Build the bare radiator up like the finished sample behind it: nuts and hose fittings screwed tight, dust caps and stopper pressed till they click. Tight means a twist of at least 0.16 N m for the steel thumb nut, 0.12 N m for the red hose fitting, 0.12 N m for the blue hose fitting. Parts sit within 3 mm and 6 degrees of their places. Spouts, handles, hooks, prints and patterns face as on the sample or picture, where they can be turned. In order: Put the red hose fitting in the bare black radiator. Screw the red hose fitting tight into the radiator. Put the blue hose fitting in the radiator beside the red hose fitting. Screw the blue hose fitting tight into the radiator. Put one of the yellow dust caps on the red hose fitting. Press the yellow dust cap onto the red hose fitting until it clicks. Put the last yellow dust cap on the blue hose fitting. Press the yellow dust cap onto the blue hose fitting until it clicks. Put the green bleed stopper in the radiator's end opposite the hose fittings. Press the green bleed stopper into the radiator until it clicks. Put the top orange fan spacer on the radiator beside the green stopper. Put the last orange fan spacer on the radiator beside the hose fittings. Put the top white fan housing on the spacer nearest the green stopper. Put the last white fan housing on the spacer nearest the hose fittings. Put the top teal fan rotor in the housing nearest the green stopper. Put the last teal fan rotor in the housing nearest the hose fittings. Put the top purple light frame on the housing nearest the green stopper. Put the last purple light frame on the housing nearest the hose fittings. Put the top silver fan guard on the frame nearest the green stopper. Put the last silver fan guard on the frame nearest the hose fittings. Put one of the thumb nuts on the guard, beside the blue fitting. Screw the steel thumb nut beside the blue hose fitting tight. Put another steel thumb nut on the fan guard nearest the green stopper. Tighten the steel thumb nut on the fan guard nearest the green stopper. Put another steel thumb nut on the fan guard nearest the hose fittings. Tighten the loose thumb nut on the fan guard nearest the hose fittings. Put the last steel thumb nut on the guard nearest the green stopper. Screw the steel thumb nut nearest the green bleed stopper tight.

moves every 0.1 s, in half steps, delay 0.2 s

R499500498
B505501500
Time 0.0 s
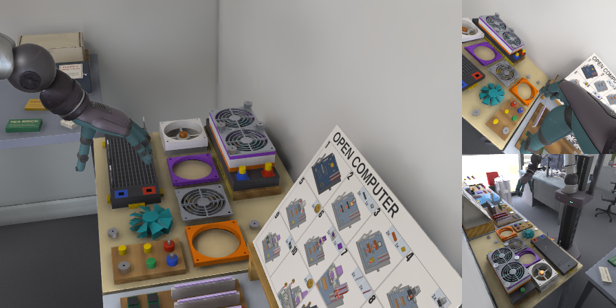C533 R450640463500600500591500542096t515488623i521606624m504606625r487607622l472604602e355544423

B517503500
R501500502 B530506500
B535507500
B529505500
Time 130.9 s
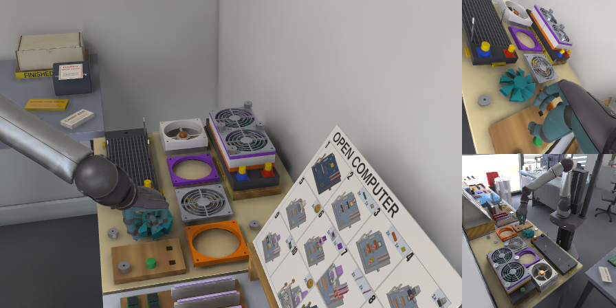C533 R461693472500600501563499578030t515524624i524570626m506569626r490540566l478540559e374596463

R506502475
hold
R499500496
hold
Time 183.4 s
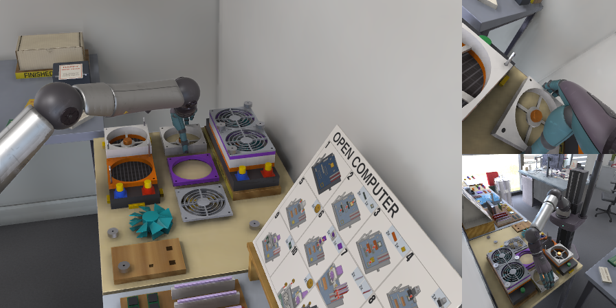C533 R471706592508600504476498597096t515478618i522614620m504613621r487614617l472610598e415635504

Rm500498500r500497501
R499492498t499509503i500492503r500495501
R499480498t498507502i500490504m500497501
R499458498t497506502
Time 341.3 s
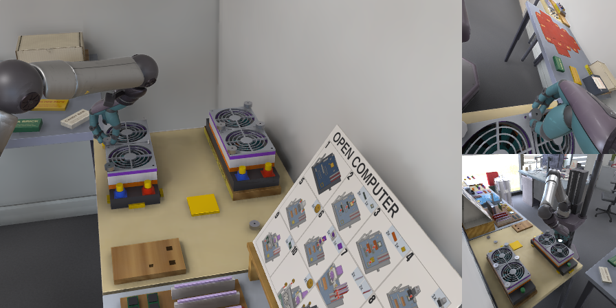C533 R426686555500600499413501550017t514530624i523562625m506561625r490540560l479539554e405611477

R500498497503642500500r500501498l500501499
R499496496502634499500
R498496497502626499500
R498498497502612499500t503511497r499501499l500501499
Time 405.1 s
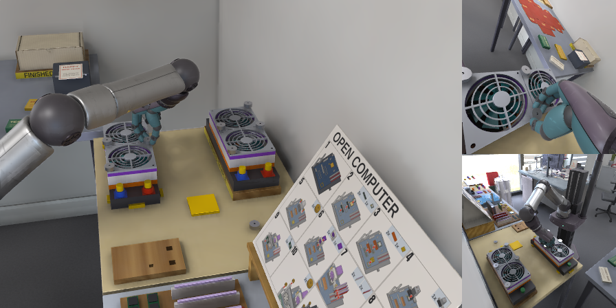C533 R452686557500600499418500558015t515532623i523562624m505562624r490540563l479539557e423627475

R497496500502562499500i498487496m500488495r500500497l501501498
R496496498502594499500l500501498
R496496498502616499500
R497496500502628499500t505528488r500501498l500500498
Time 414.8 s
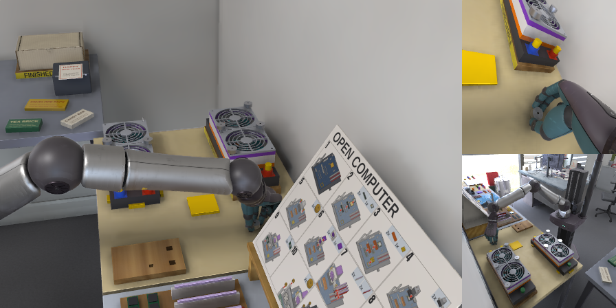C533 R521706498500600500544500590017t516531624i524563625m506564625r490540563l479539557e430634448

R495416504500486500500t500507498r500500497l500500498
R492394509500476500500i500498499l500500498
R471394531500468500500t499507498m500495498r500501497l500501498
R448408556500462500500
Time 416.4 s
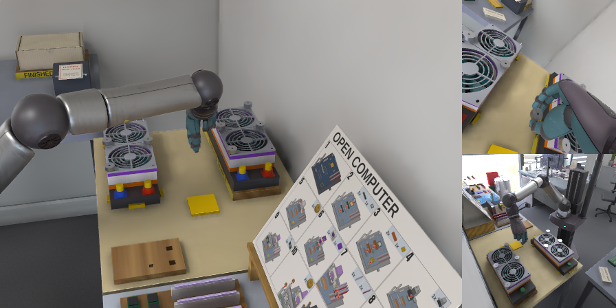C533 R482679543500600500484500599018t515530624i524562625m507563626r490542557l478541552e420621463

R406492607501468502500
R406492607501468502500
R406492607501468502500
R406492607500466500500
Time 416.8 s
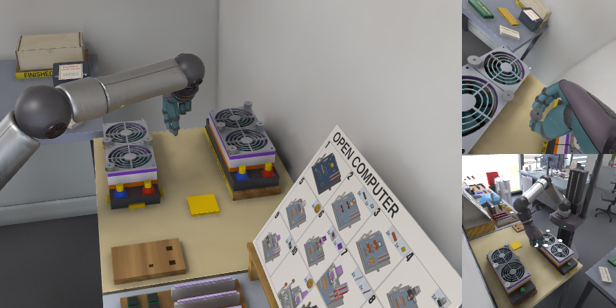C533 R469678559500600500468500595018t515530624i524562625m507563626r490542557l478541552e419621471

R409498602500468500500
R414506595502468499500
R433516573502472499500
R454524549502478499500
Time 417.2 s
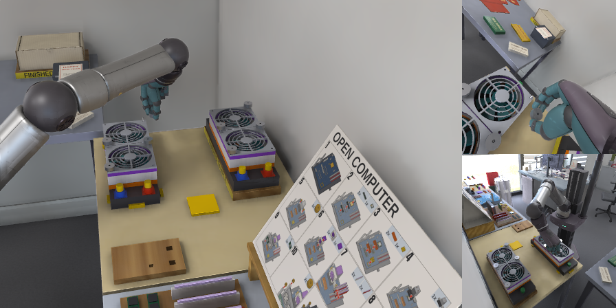C533 R454677576500600500451500587018t515530624i524562625m507563626r490542557l478541552e418624483

R477520523500486500500
R491512507
hold
hold
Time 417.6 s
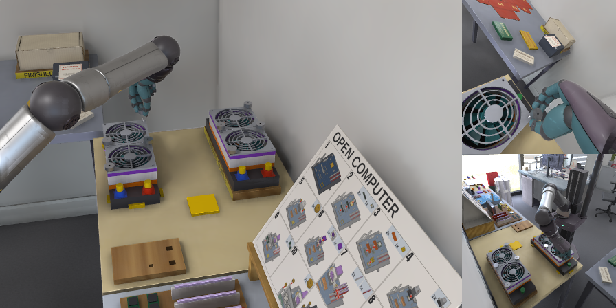C533 R445681587500600500440500580018t515530624i524562625m507563626r490542557l478541552e418629492

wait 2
R499498498i500499500r500501499
R499500498
R499506496503500500500
R501514494504500499500
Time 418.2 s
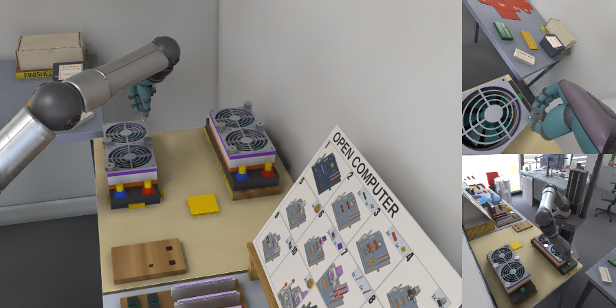C533 R445681587500600500439500579018t515530624i524562625m507563626r490542557l478541552e418629492

R501518494
R501518494
R498518497
R499516498
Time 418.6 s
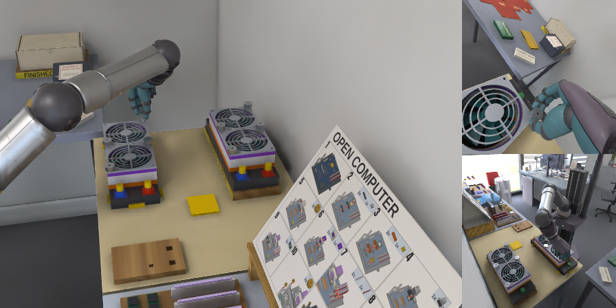C533 R445683587500600501439499579018t515530624i524563625m507563626r490543556l478541552e419629491

R499510498
hold
Rt500509498m499494498
Rt501510497i500498499m499494497
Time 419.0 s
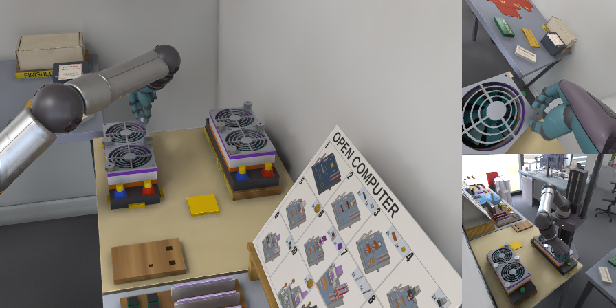C533 R445686587500600502439499579018t515530624i524562625m507563625r490543556l478541552e419629491

Rt501511497m499493497l500500499
hold
R499500498500516500500
R499500498500540500500t500511497m500494498
R499500498500574500500
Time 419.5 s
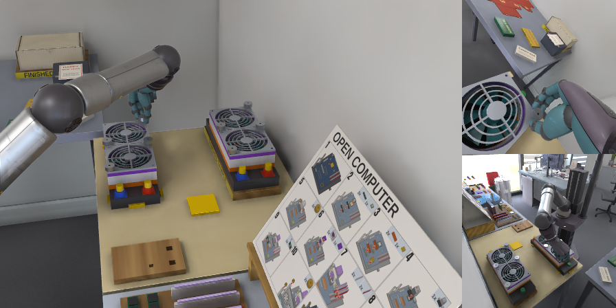C533 R445686587501600502439499579017t515530624i524562624m506562625r490543556l478541551e419629491

R499500498498602501500
R499500498500622503500
R499500498498632501500
R500500497500632500500
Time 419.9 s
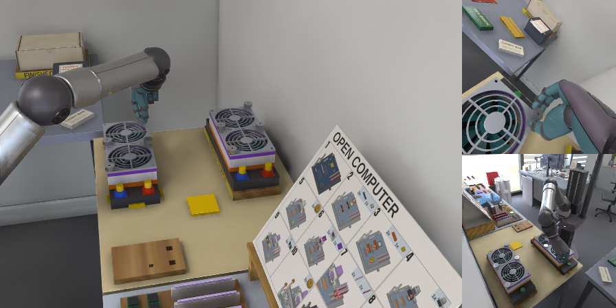C533 R445686587501600500468500595017t515530624i524562624m506562625r490543556l478541551e413621486

R500500497502626499500
R499500496503622498500
R499498496502620499500
R500498497500620497500
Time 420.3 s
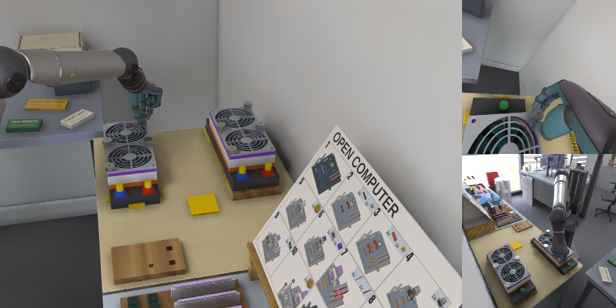C533 R445686587499600499539501592017t514530624i524562624m506563625r490543556l478541551e393608489

R500498497500626497500
R500498497499630496500
R500496497499636496500
R500496497498636497500
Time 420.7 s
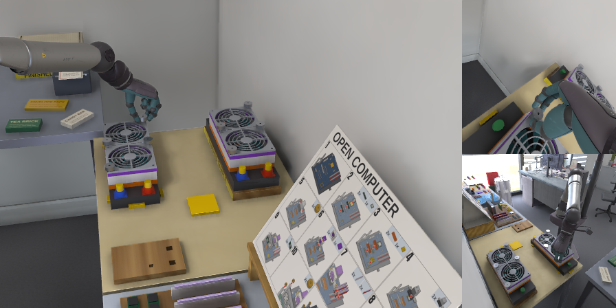C533 R445686587499600500584501555017t515531624i524562624m506563625r490543556l478541551e375608501

R499496496498638497500
R499498496499632498500
R498498497497616500500
R496498495497592500500
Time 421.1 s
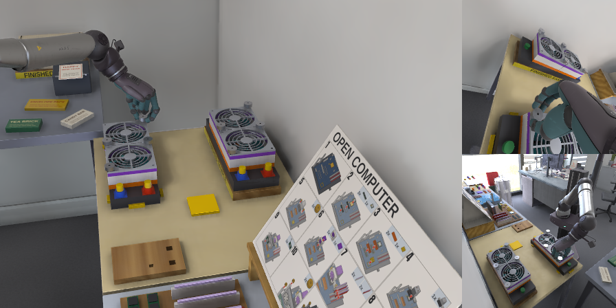C533 R445686587500600501596501474017t515530624i524562624m506563625r490543556l478541551e369619518

R496498495497558500500
hold
hold
hold
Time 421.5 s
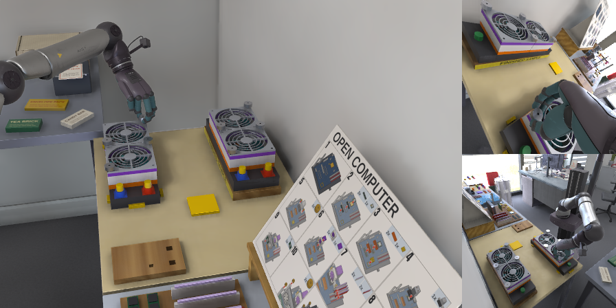C533 R445686587501600500567500426017t514530624i524562624m506563625r490543556l478541551e377636530

hold
Rt500510497
Rt500505499i500499500m500497499
R498496497501496502500t500499500i500501500m500501500
R498496497500480500500t500498500i500502500m500502500
R499496498500456500500t500496500i500505500m500504500
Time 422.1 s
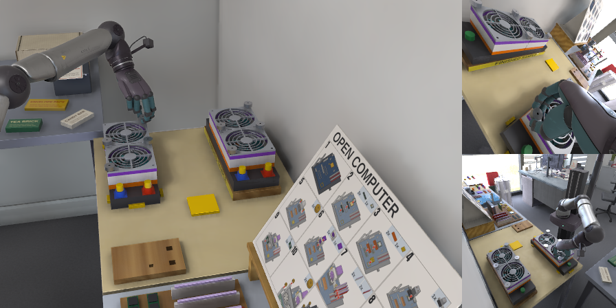C533 R445686587501600500564499423017t515530624i524562624m506563625r490543556l478541551e378638531

R499496498500422500500t500492500i500508501m500509500r500499502l500499502
R499496498500394500500m500507500r500497504l500499503e450390423
R498496497500374500500t500496500m500505500r500498506l501498506
R496498495500366500500i500502500r500499503l501500504
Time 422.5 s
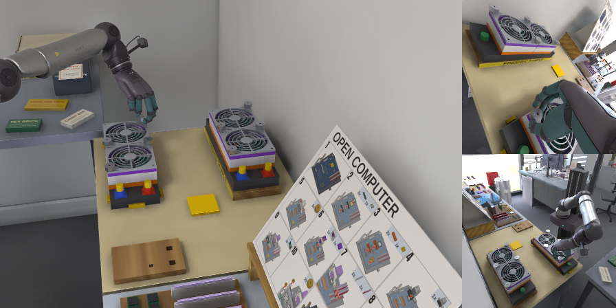C533 R445686587500600500574500433024t515527624i524566625m506566625r490543556l478541551e373631527

R495498497500362500500r500500502l501500502
R496498498502362499500r500500502l500500502
R496498498502368499500
R499496498502374499500i499501500r500500502
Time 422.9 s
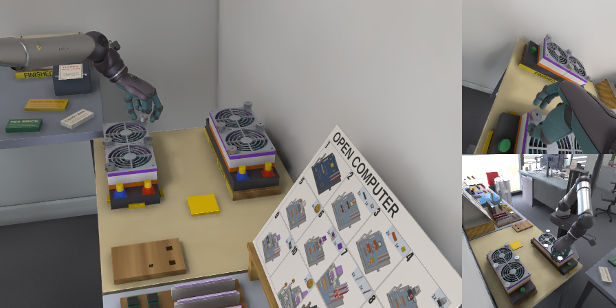C533 R445686587499600499600501505036t515521624i524571625m506572625r490540562l478540556e370613511

R499496498502378499500r500500502l501500502
R502494499504380499500r500500502
R500494497504378499500r500500502
R503492498506372501500
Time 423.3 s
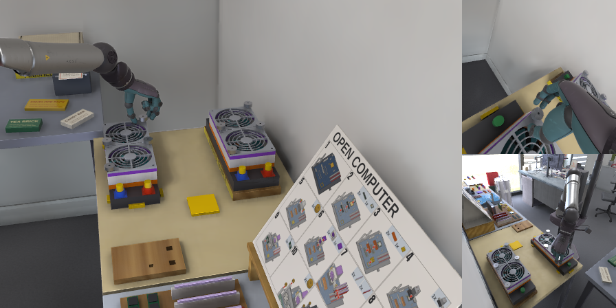C533 R445686587499600498577502564036t515521624i524572625m506573625r490540564l478539558e381607496

R503490498504368502500
R503490498504364502500
R503492498504362502500
R505494496502362503500
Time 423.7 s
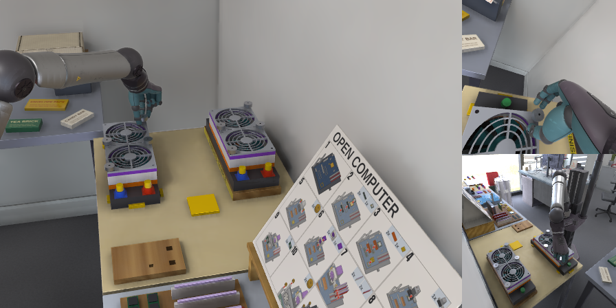C533 R444686587501600498509502600036t515521624i523573625m506573625r490540566l479540559e402612486

R503496495502370503500
R503498495501390504500
R501500492501418504500
R501502492500452503500
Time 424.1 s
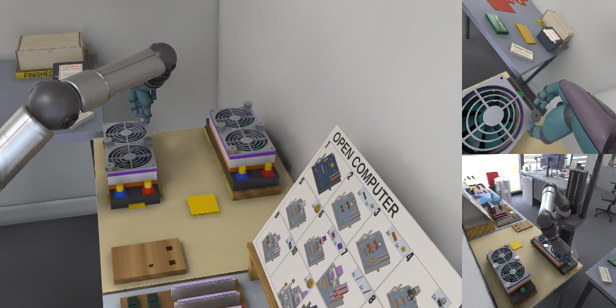C533 R445685588501600500438501578036t515521624i523573625m506573625r490540566l479540559e419630493

hold
hold
hold
hold
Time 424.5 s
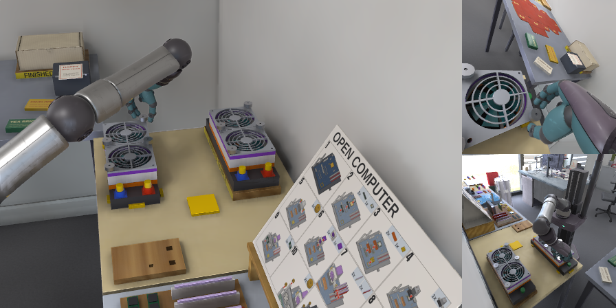C533 R445686587500600501414500551036t515521624i523573625m506573625r490540566l479540559e420643504

hold
hold
R499498496
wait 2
R499498496t500511500i500490500m500489500
R499498496500502500500t500512500i500488500m500488500
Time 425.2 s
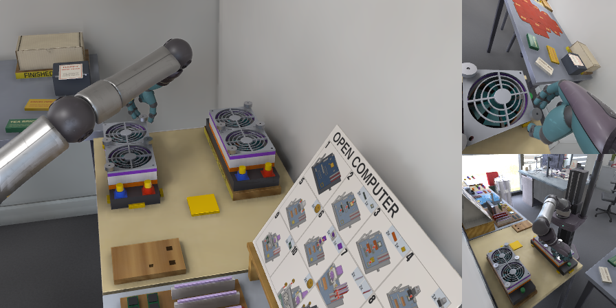C533 R445686587500600500414500551036t515521624i523573625m506573625r490540566l479540559e420643505

R499498496500506500500t500512500i500488500m500487500
R498498497500512500500t500501499i500499499m500499499
R498498497502530499500t501505498i500499499m500499498r500500498l500500499
R499498496500552497500t501510496i499497498m500498497r500500497l500500497
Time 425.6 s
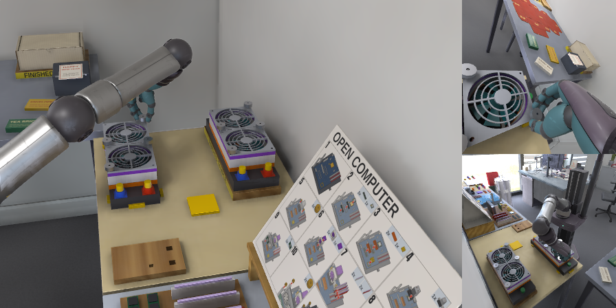C533 R445686587499600500415500552018t515529625i524563626m506562626r490540566l479540559e420643504

R498496497500584500500t502511497m500496498
R498496497500608500500i499495499m500495499r500500497
R498496497500624500500r500500497l501501498
R498496497502632499500l501501498
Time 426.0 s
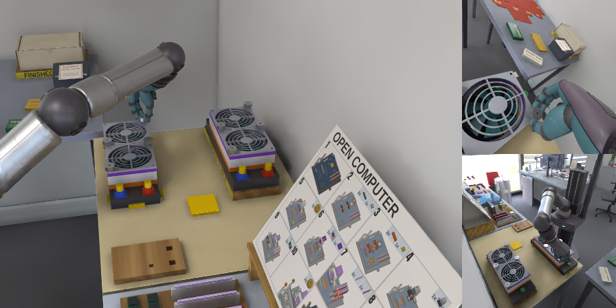C533 R445686587500600499435501576018t515530624i523563625m506563625r490540563l479540557e420634495

R498498497502634499500t502510497r500500497l501501498
R498498497502634499500l500500498
R498498497502628499500r500501497l500500498
R498498497503624498500
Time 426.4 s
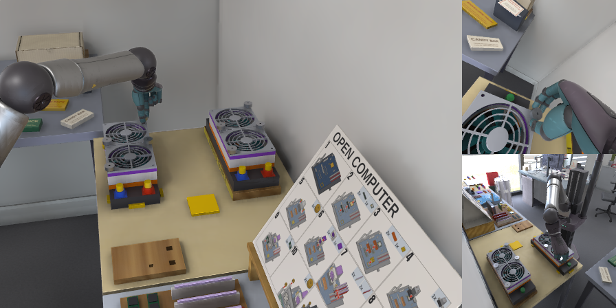C533 R445686587500600498503502600017t515530624i523563625m506562625r490540560l479541554e407615485

R498496497503620498500r500501498l500501498
R499496498500620497500
R499496498500624497500
R499496498500628497500t502509498m500496498r500501499
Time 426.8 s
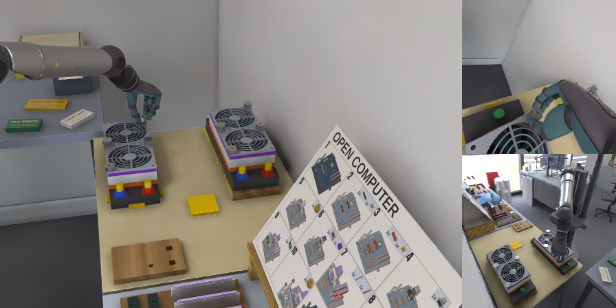C533 R445686586499600499567501575017t515531624i523563625m506562625r490541557l478541552e386606492

R499494498499632496500
R500494500498634497500
R500494500498636497500r499501499
R499494498498636497500
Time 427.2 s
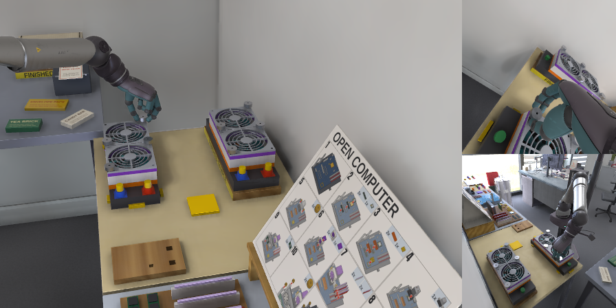C533 R445686586498600500598502522017t516530624i524563625m506562625r490542556l478541551e371610506

R499496498498624497500t501512497m500498499
R499496498499606498500
R498496497499576498500
R498496497500544500500
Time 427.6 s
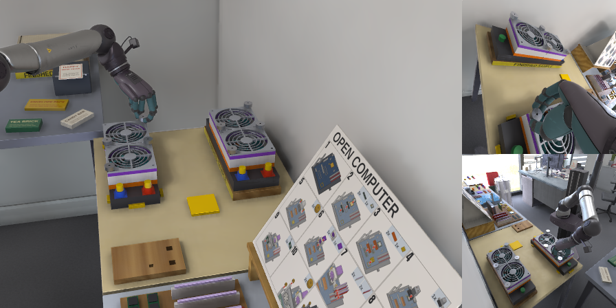C533 R445686587500600500582501443018t514529624i523562625m506562625r490543556l478542551e372626524

hold
hold
hold
hold
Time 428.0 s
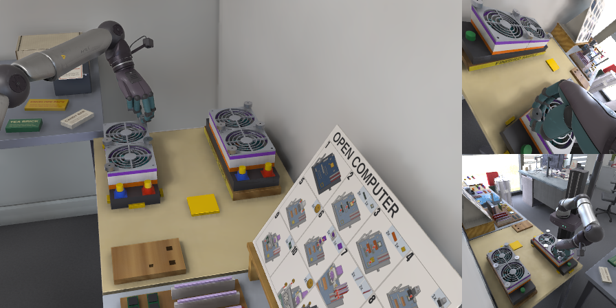C533 R445686587500600500564500423017t514530624i523563625m506562625r490543556l478542551e378637530

R499496496t502508498i500497499
R499496496500496500500t501503500i500499500m500499500
R499496496500478500500t500499500i500501500m500501500
R499496496500456500500t500497500i500503500m500504500
R498496497500422500500t500496500i500505500m500506500
